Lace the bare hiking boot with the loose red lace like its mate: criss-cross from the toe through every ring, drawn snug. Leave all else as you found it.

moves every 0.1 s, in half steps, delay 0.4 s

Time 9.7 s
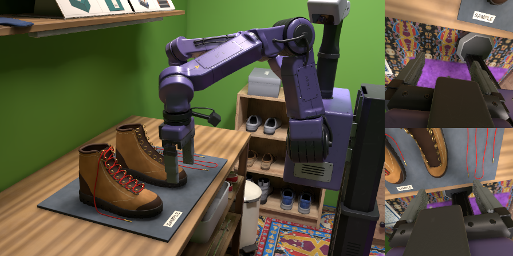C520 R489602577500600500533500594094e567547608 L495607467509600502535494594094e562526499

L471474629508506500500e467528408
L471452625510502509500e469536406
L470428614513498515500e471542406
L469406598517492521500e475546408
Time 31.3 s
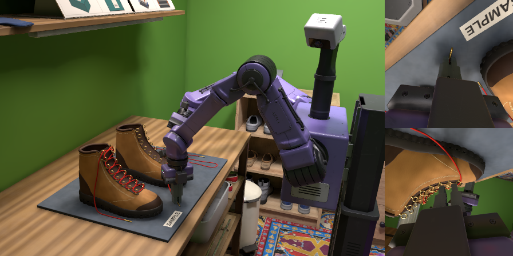C520 R482638584466558426592537487012e575584657 L491664530500600500408500460003e543551501

L500450500500504500500e542478500
L500428500498526502500e549472485
R502502500 L500426500498554504500
L498438500496582506500
L496454500496600506500e508494428
L496464500496610506500e498502424
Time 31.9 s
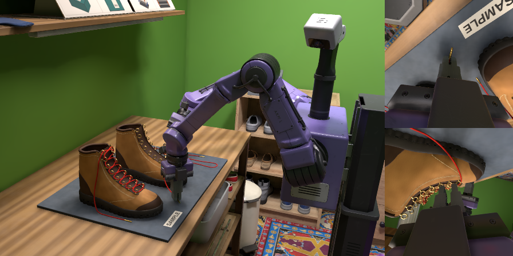C520 R482638584466558426592537487012e575584657 L491660530500600500408500461003e545550502

L496468502496612508500e492506419
L498468502496612508500e494510424
L498468502494612508500e492514425
L498470502494614508500
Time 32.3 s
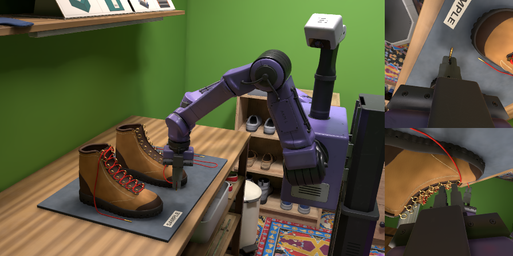C520 R482638584466558426592537487012e575584657 L491649530496600499400496506003e550547495

L498470502494614508500
L498470502496614508500e486530425
L498470504496612508500e482534429
L493476512493612510500e475538441
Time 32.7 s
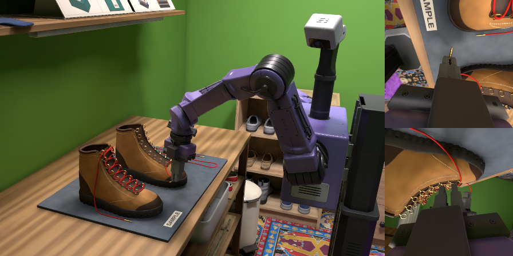C520 R482638584466558426592537487012e575584657 L490643530491600500425494566003e548548482

L489482519489612511500e470536458
L486486527489612513500e468536470
L486488531487612515500e467536476
L486490531489612515500e467536478
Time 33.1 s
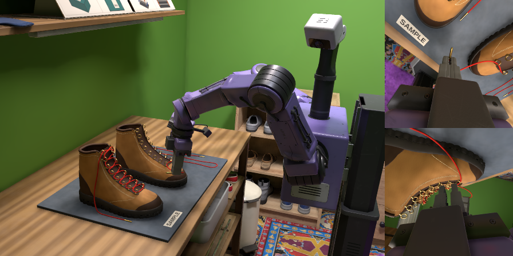C520 R482638584466558426592537487012e575584657 L490638530488599504482494598003e546553469

L488490531489612515500e467538482
L486488531489612515500e469538484
L488490531489610515500e469538486
L488490533489612515500e468536490
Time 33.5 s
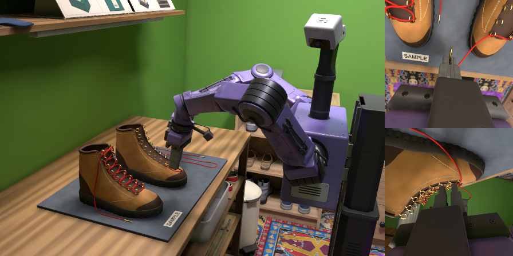C520 R482638584466558426592537487012e575584657 L487635535484598507545501589003e541559463

L488492535487608517500e470528502
L483500559473588521500
L477512585458560528500
L476526603450530533500
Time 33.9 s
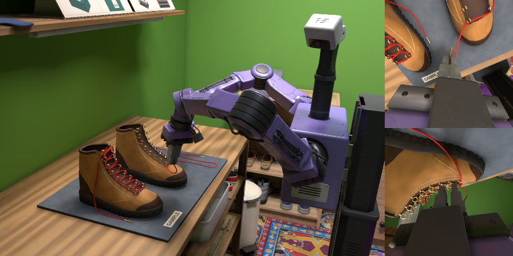C520 R482638584466558426592537487012e575585657 L485633540481597512589512544003e535566460

L476538605454510534500
L480544579468500526500
L481544549
L489532521
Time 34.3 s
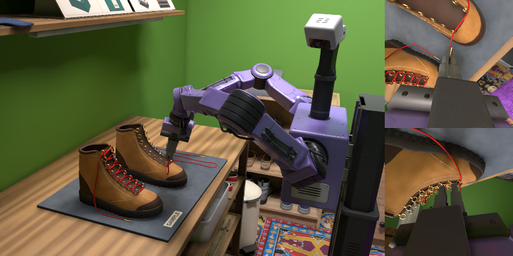C520 R482638583466559426592537488012e575584657 L482633550475597506596526495003e529567467

L494518506500498502500
hold
L500502500
hold
